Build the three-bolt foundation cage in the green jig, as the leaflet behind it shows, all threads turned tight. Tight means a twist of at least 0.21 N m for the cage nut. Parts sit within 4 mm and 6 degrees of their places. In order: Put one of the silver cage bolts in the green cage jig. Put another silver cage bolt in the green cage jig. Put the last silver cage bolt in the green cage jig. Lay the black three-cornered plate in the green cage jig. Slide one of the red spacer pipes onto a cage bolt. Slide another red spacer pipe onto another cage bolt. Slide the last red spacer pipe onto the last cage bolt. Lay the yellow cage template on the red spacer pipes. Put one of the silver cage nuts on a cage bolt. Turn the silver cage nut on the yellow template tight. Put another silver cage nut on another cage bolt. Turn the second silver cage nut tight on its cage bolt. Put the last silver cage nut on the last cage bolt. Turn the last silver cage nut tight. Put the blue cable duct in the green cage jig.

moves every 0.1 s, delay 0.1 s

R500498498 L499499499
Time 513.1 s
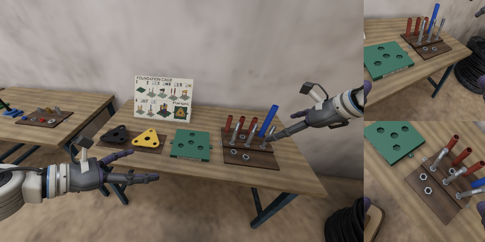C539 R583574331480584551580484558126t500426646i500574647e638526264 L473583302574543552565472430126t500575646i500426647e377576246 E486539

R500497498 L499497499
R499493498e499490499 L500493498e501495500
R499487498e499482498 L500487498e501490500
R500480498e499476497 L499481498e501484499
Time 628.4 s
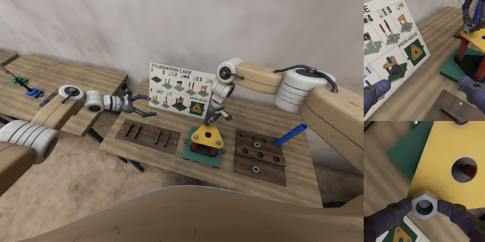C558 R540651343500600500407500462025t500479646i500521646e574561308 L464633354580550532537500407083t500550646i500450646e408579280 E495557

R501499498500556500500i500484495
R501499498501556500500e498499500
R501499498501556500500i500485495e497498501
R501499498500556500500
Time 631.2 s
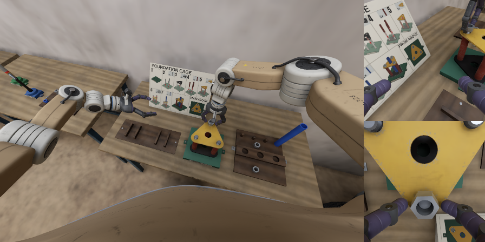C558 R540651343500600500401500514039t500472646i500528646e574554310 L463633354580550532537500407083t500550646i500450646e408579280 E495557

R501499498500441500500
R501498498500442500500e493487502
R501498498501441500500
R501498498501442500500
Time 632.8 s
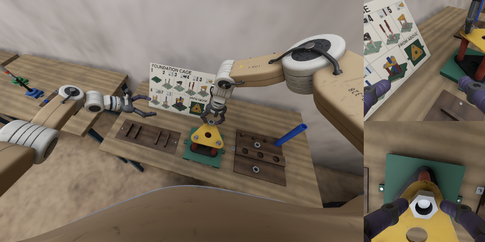C558 R540651343500600500600500499034t500475646i500525646e571547311 L463633354580550532537500407083t500550646i500450646e408579280 E495557

R501499498500493500500t500504500i500496500
R501498498500512500500t500502499i500496499
R501499498500533500500t500512496i500483494
R501499498500549500500t500521492i500470487
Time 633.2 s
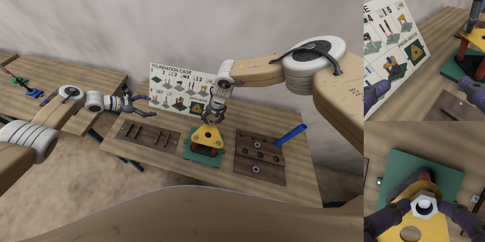C558 R540651343500600500599500488027t500478645i500522646e572548311 L463633354580550532537500407083t500550646i500450646e408579280 E495557

R501499498500558500500t500526489i500463481
R501498498500559500500t500524489i500465482
R501498498500559500500t500523490i500466484
R501498498500559500500t500521491i500469485
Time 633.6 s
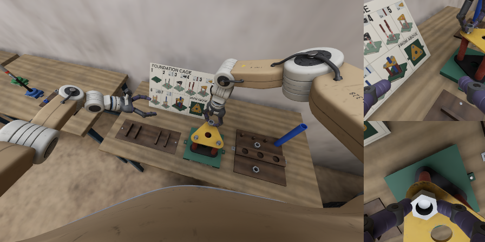C558 R540651343500600500566500425024t500479645i500520645e573552310 L463633354580550532537500407083t500550646i500450646e408579280 E495557

R501498498500558500500t500520492i500470487
R501498498500558501500t500519492i500472487
R501498498500559501500t500519493i500473488
R501499498500559500500t500518493i500473489
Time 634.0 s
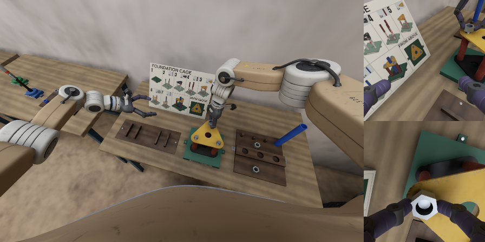C558 R540651343499600501478500402025t500479645i500520646e575558308 L463633354580550532537500407083t500550646i500450646e408579280 E495557

R501499498499558500500i500474489
R501499498499558500500t500517493
R501499498500559500500t500517494i500475490
R501498498500558500500e497505499
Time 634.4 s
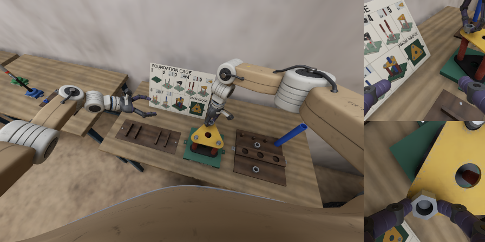C558 R540652343500600500413500450025t500479645i500521646e575562307 L463633354580550532537500407083t500550646i500450646e409579280 E495557

R501499497500559500500t500516494e497500500
R501499498500558500500
R501499498500558501500t500515494i500476490e496500501
R501499497500560501500i500477491
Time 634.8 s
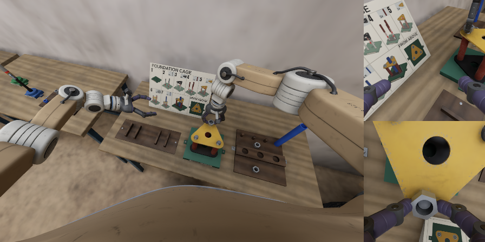C558 R540651343500600500405500531025t500479645i500521646e575562307 L463633354580550532537500407083t500550646i500450646e408579280 E495557

R501499498500559500500t500515495e496499500
R501499498500559500500e495498501
R500499498500557500500
R501499498500559501500e498501500
